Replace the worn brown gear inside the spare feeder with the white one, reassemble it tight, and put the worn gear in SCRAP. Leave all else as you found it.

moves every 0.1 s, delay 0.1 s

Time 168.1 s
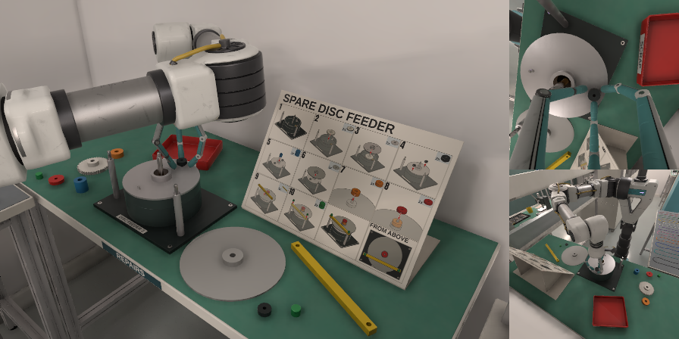C532 R456634478500600500582501558032t500478700i519511699m481511699e489555396

R498499500500572499500
R498499499500572499500
R498499500500573500500
R499499500500573500500
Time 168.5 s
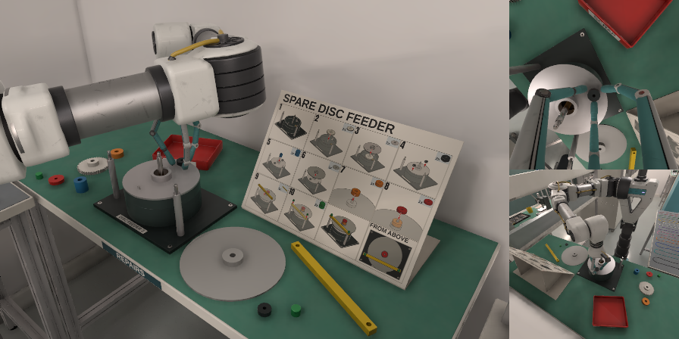C532 R456634479500600500598500478032t500477700i519511699m481511699e488553396

R499499500500573500500e500495499
R499499499500573500500
R498498500500572499500
R498498500500572499500
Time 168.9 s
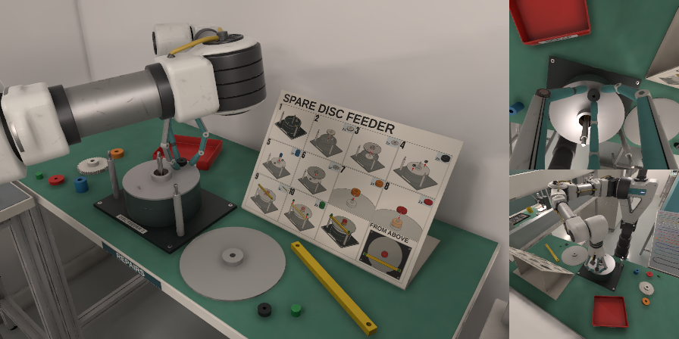C532 R456635479500600500549500413032t500477700i519511699m481511699e488552396

R498499500500572500500
R499499500500573500500
R499499499500573500500
R499499499500573500500e500495499
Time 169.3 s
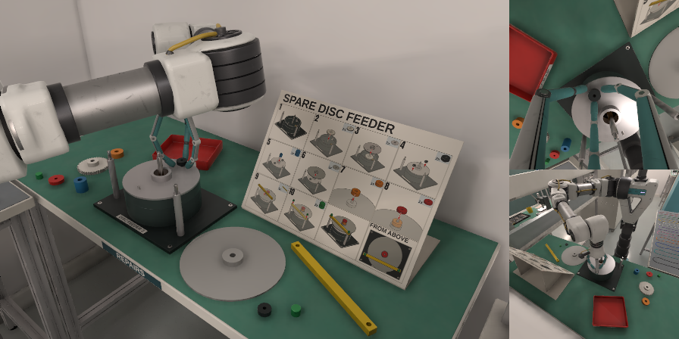C532 R456634479500600500468500405032t500477700i519511699m481511699e488551396

R498499500500573500500
R498498500500573500500
R498499500500572500500
R499499500500572500500
